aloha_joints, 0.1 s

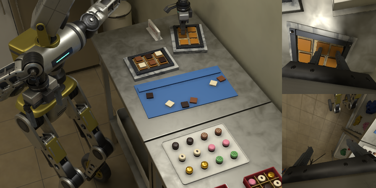R joints 149 60 -110 105 127 -113 48, 329 -289 315, 0 0 -100, 0 100 0, 110. L joints 54 101 -64 68 100 -83 7, 260 683 51, 0 -1 -100, -62 79 -1, 44. Torso joints 398. Base. Camera 1203 -876 1329, -45 57 -69, 81 59 -4
[0.938, 1.755, -1.120, 1.189, 1.747, -1.452, 0.114, 0.40, 2.595, 1.048, -1.914, 1.834, 2.209, -1.974, 0.831, 1.00, 0.398, 0.000, 0.000, 0.000]

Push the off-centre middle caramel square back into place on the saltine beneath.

[0.931, 1.762, -1.140, 1.205, 1.752, -1.422, 0.120, 0.40, 2.595, 1.048, -1.914, 1.834, 2.209, -1.974, 0.831, 1.00, 0.398, 0.000, 0.000, 0.000]
